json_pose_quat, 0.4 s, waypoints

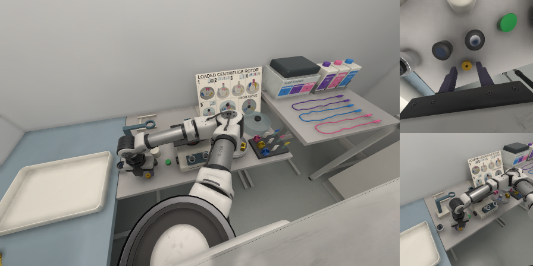R 578 137 815, 0 1 -100, -24 -97 0, 44. Base. Head -17 50. Camera 243 -23 1445, 61 -19 -77, -30 -95 0
{"arm": {"position": [0.578, 0.137, 0.815], "rotation": [0.003, -0.992, 0.123, 0.003], "gripper": 0.044}, "base": [0.000, 0.000, 0.000], "head": [-0.302, 0.880]}

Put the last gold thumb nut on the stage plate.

{"arm": {"position": [0.578, 0.136, 0.797], "rotation": [0.003, -0.992, 0.123, 0.002]}, "head": [-0.300, 0.880]}
